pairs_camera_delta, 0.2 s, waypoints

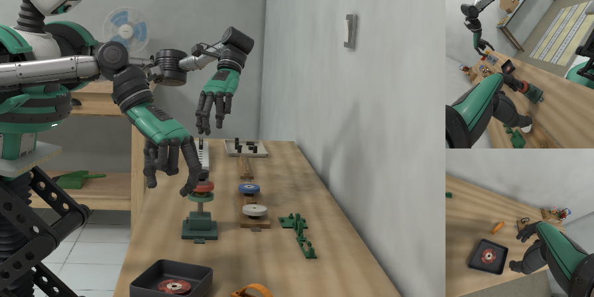R -88 58 1035, -4 98 22, 88 14 -46, 53, tips 14 13 125, 24 80 126, 6 81 126, -10 40 66, -22 38 59. L -25 -53 1472, -3 98 22, 40 -18 90, 70, tips 15 -4 125, 23 -89 125, 6 -89 125, -10 -41 66, -21 -38 59. Base. Camera 1282, 4 -98 -22

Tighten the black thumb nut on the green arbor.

R: position x=+0 y=+0 z=+0 grip=+1 thumb thumb_x=+0 thumb_y=+0 thumb_z=+0 index index_x=+0 index_y=+0 index_z=+0 middle middle_x=+0 middle_y=+0 middle_z=+0 ring ring_x=+0 ring_y=+1 ring_z=-1 little little_x=+0 little_y=+0 little_z=+0 | L: position x=+3 y=-12 z=+19 rotation rx=+0.1 ry=-3.7 rz=-0.7 thumb thumb_x=+1 thumb_y=+0 thumb_z=+0 index index_x=+0 index_y=+0 index_z=+0 middle middle_x=+0 middle_y=+0 middle_z=+0 ring ring_x=+0 ring_y=+0 ring_z=+0 little little_x=+0 little_y=-1 little_z=+1 | base forward=+0 left=+0 turn_left=+0.0
